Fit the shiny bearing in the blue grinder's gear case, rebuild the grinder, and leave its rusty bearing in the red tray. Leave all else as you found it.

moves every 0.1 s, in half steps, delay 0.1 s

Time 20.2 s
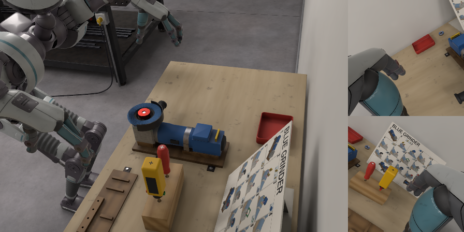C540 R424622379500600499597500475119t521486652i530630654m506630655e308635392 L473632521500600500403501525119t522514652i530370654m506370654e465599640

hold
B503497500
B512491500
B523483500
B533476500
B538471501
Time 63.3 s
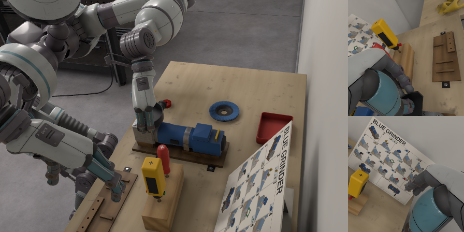C540 R443622355500600499597500475119t521486652i534629654m509630655e327636367 L463665445500600498480502598008t521457653i534428654m509429654e493616582

Lt500496500i500504500m500504500
Lt500496500i500505500m500505500
Lt500496500i500505500
Lt500499500i500501500m500501500
Lt502482493i498507496m499508495
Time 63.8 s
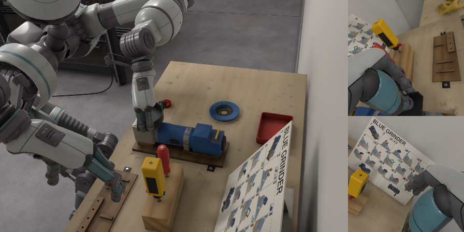C540 R443622355500600499597500475119t521486652i534629654m509630655e327636367 L463665445500600498480502598000t521452654i534433655m509434655e493616582

Lt504466484i496515493m498515491
Lt506458476i495520490m497520487
L500498500t506459478
L501492498i496520490m498520488
L503486499i499521490
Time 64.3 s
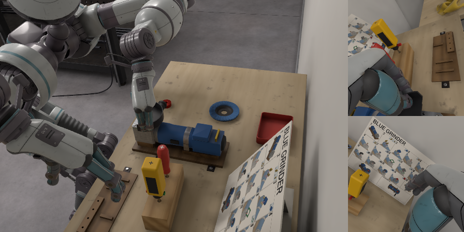C540 R443622355500600499597500475119t521486652i534629654m509630655e327636367 L463665445500600498480502598000t521449652i529434654m510435654e493616582

L500480500
L499482502i493517492m498520488
L500484500
L501484498t505462480i493516493m498519489
L501476498t504467484i493513494m498516491
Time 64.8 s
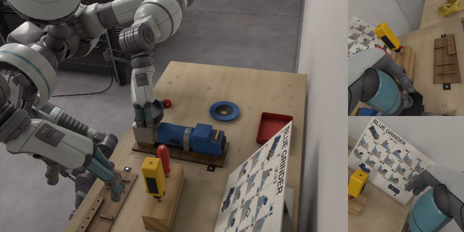C540 R443622355500600499597500475119t521486652i534629654m509630655e327636367 L463661445500600498480502598000t522449652i537436653m509435654e493615582

L500468500t503471487i494512495m498515492
L497460501t504467484i495515493m496516491
L497460501501500498500t505463481i496518492m495518490e493472500
L500474500t506459477i496520490m496520488
hold
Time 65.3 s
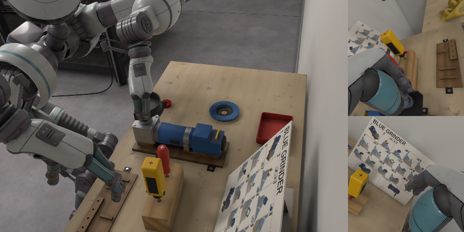C540 R443622355500600499597500475119t521486652i534629654m509630655e327636367 L463652445501600498480502598000t522450652i534434654m511435654e492610582

hold
Lt506460478m498520488
R502500504t500501500i500496501m500498500 L503498502
R515504517t500505501i500492501m500495500 L519500522501496503500
R532510532t500508501i500489501m500492500 L540502545503492507500
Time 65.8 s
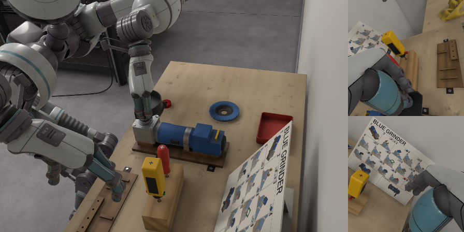C540 R444622356500600499597500475119t521487652i534627654m509629654e327636367 L464652446501600498480502598000t521449652i533434654m509435654e491609582

R552516552t500510501i500489500m500490500 L562504566505488510500e504514564
R566520564t500511501i500490500m500489500 L575506579507486512500e501514579
R570522569500498500500t500511500i500490500m500489500e515430507 L578506586507486512500e498518584
R568524568t500511500i500490500m500489500 L576506585507486512500e496520583
R567522567t500511500i500489500m500489500 L577506583507486512500e494522579
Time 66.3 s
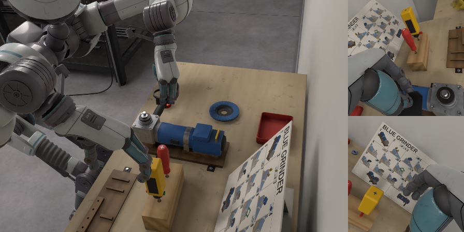C540 R459627371499600499597501476089t522503653i534610655m509614654e330623368 L481654466491600502469495595000t521449652i533434654m509435654e492614600

R566522564504500498500t500511500i500489500m500488500 L576512582507484512500e492524571
R557518556t500511500i500496500m500488500 L572532577504484512500e492530568
R542514541501498498500t500509500i500496500m500495500 L562556566505488510500e493538559
R524506522t500502500i500497500m500495500 L540582542503494507500e497548541
Rt500502500 L518600521e500548526
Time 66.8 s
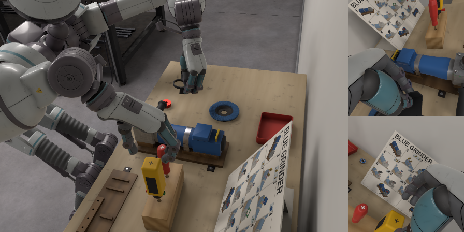C540 R474632386499600500597501477061t522518653i534599655m509599655e338606371 L499663486480598503458488590000t521449652i533434654m509435654e490622620

Rt500503500m500497500 L504606505
Rt501516498i499492499m500492498 L500598500
Rt500501500i500499500m501500500 L497584501
Ri500501500m500501500 L500560500e502524501
Rm500504501 L498538499
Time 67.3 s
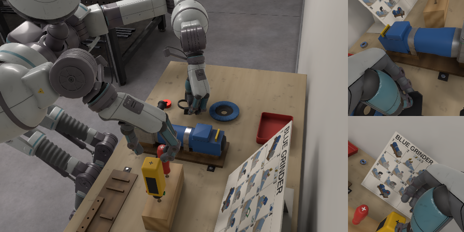C540 R474632386500600500597500477048t522525653i533593655m509594654e338606371 L500689488479598504458488590000t521449652i533434654m509435654e491636623

L498520499
hold
hold
hold
hold
L500502500t502478491i498510496m499510495
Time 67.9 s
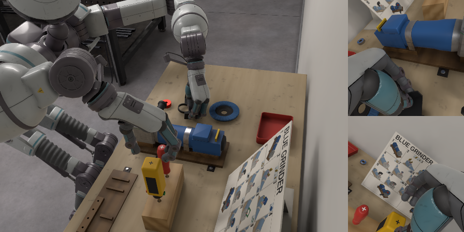C540 R474632386500600500597500477056t521520653i533596655m509596654e339606371 L500693488480598504458488590000t522449652i533434654m509435654e491638623

Lt499500500i500501500m500501500
Lt500501500i500499500m500499500
hold
Lt500499499i500499499m500499499
Lt500500499m500499500
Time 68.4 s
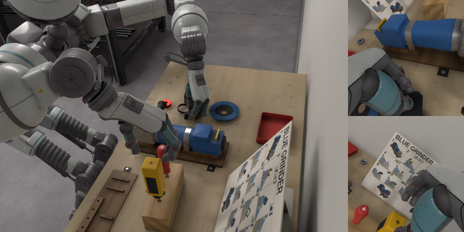C540 R474632386500600500597500477056t521520653i533596655m509596654e339606371 L500693488480598504458488590000t522452653i533432654m509434654e491638623

Lt500504499i500495500m500494500
Lt500509500i500490500m500489500
Lt500509501i500491501m500491501
Lt500505501i500496501
L500488500
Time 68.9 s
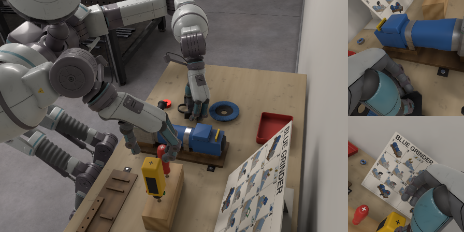C540 R474632386500600500597500477056t521520653i533596655m509596654e339606371 L500693488479598504458488590014t522459652i533424654m509424654e491638623

L500470500
L500452500
L500442500e498470499
L501430498e498460496
L501416498e497456498
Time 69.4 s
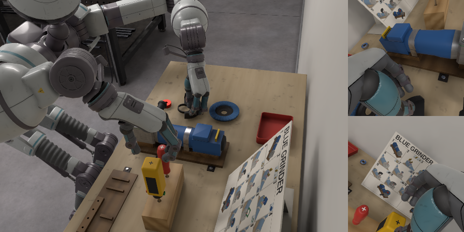C540 R474632386500600500597500477056t521520653i533596655m509596654e339606371 L500684488479598504458488590017t522461653i533424655m510423655e490634623

L500418500e497460493
L500430500e498470492
L500454500e498476496
L502480501e498488499
hold
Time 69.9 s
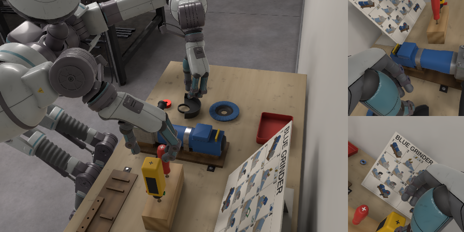C540 R474632386500600500597500477056t521520653i533596655m509596654e339605371 L500665488480598504458488590017t522461653i533424655m510423655e490625622

hold
hold
R493520500
R488542500499500497500
R491560499
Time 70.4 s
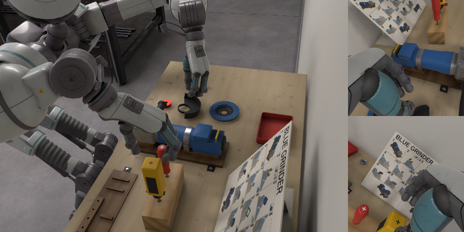C540 R474634386500600500597500477056t521520653i533596655m509596654e338607371 L500664488479598504458488590017t522461653i533424655m510423655e490624622

R497568498498500499500
R500572500
R502570501
R502564501 L500500500
R500552500
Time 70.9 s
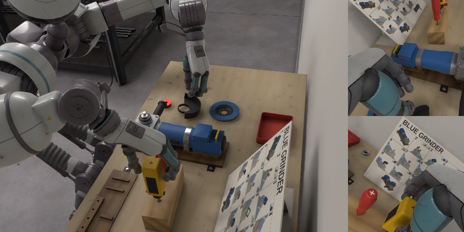C540 R473652385501600499597499477056t521520653i533596655m509596654e335618368 L500664488479598504458488590017t522461653i533424655m510423655e490624622

R500532500
hold
hold
Rt500504500i500498500m500498500
Rt500507500i500495500m500495500
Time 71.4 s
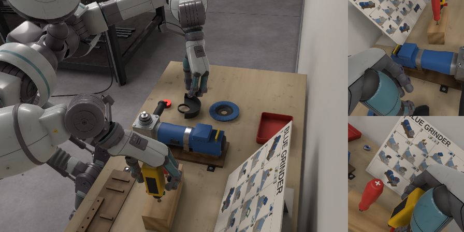C540 R473659385501600499597499477056t521520653i533596655m509596654e335621368 L500664488479598504458488590017t522461653i533424655m510423655e490624622

Ri500495500
Rt500505500i500495500m500495500
Rt500504500i500495500m500495500
Rt500504500i500495500m500495500
Rt500504500i500494500m500495500
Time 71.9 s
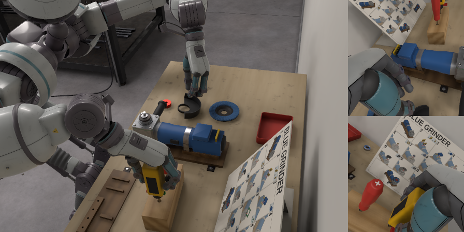C540 R473659385501600499597499477042t522527653i533589655m509590654e335621368 L500664488479598504458488590017t522461653i533424655m510423655e490624622

Rt500501500i500499500m500499500
Rt501518496i499492498m500493498
Rt503535489i498484495m499486494
Rt505546482i498478493m499479491
Ri498478493
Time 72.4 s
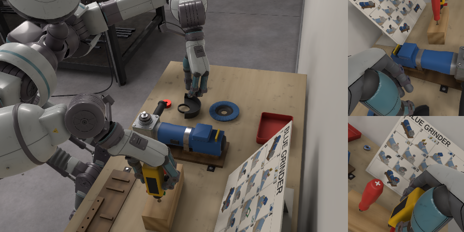C540 R473659385501600499597499477036t522531653i533586654m509587654e335621368 L500664488479598504458488590017t522461653i533424655m510423655e490624622

Rt505545483i498476493m499478492
Ri497476493
Rt505544482
R500496500 L496500500498498499500t500502500i500498500m500499500
R500474500 L472494496493492493500t500505500i500494500m500495500
R500446500 L441488493485484486500t500509500i500491500m500492500
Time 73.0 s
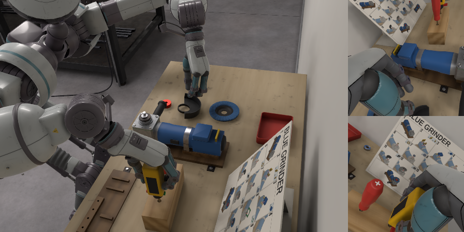C540 R473659385501600499597499477035t522531653i534586655m509587654e335621368 L500665487480598503457488590017t522461653i533424655m510423655e490624622

R497424501 L409480487478474479500t500511500i500489500m500489500
R496414502 L389478476474468474500t500511500i500489500m500489500
R500412500 L383478463473468471500t500511500i500489500m500489500
R499418502 L390480453475468469500t500511500i500489500m500489500e513458425
R489434521500504500500 L401482446477468469500t500512500i500489500m499489500e518454383
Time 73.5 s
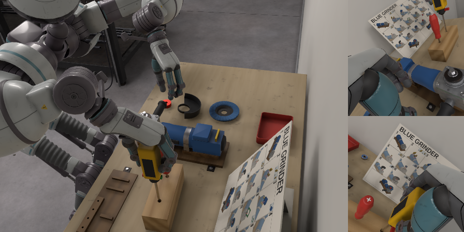C540 R473640386501600499597498477035t522531653i534587655m509587654e336611370 L477660481502598482438516577046t521475653i533408655m510409655e488618623

R479448544502508501500 L411482443479470470500t500512500i500489500m499488500e516454353
R473464561500510500500 L422482440482472469500t500512500i500489500m500488500e505450330
R469484570500512500500 L432484440486474470500t500512500i500489500m500488500e491446321
R469496578500512500500 L438486437490476472500t500512500i500489500m500489500e477448321
R480498590502514501500 L446490439490478475500t500512500i500489500m500489500e463456331
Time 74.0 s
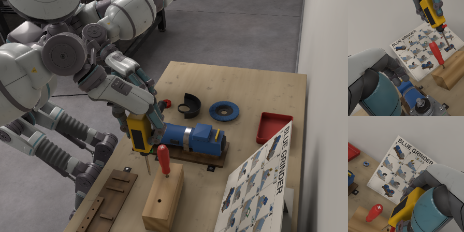C540 R467628398501600499595499470035t522531653i533587655m509587654e335604372 L455654465535588468429548552081t521493653i533391655m509391655e490606585

R496498607502516501500 L455490445492478476500t500512500i500489500m500489500e455464345
R520496613502518501500e544402538 L472494466496486483500t500511500m500489500
R539494610502518501500e563390550 L490498486500494493500t500510499i500493500m500489500
R545496596502514501500 Li500493499
R539496573502510501500
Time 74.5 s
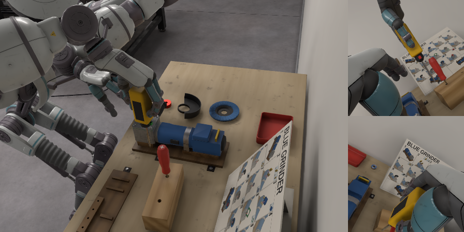C540 R468628425500600500589499455035t522531653i533587655m509587654e343584381 L446651453554578469432562538116t521511653i534376655m509373655e482598553

R521496537
R506496509501502498500
hold
hold
hold
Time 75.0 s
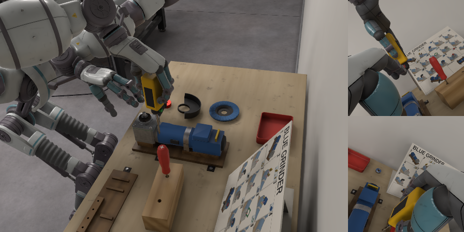C540 R474628435500600500587500451035t522531653i533587655m509587654e351573387 L446651453554579470432562539119t521514652i534372654m509370655e482598553

hold
hold
hold
hold
hold
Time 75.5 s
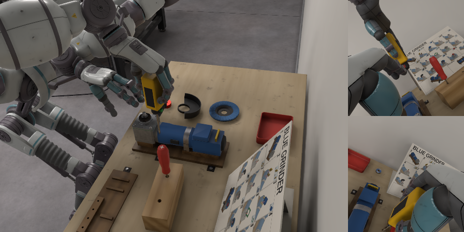C540 R474628435500600500587500451035t522531653i533587655m509587654e351573387 L446651453554579470431562539119t521514652i534372654m509370655e482598553

hold
Rm498477490
hold
hold
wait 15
L513496494
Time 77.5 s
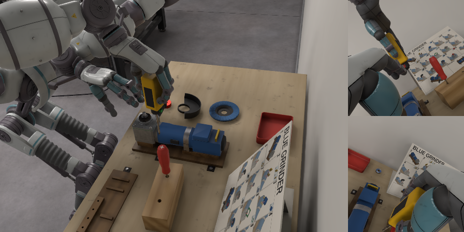C540 R474628435500600500587500451035t522531653i533587655m508586654e351573387 L446652453554579470431562539119t521514652i534372654m509370655e482598553

L526492488500502500500
L529492488
L525494490
L521496490e503496514
L516498489
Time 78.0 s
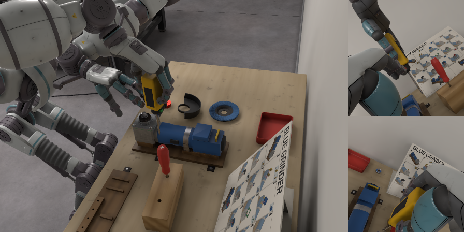C540 R474628435500600500587500451035t522531653i533587655m508586654e351573387 L452650451554579469432562539119t521514652i534372654m509370655e484599557

L514500490
L514500493i500497499
L509500497
R499498502
L501500498
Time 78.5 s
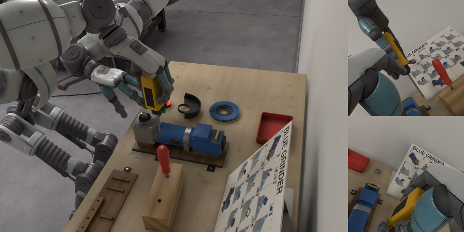C540 R474628435501600500587499451035t522531653i533587655m508586654e351573387 L456650449554579469432562539119t521514652i534372654m509370655e484599559

L497500501
L485500509i500496498
L468500520e495494490
L458500525e493490486
L459500523i500498499e492492483
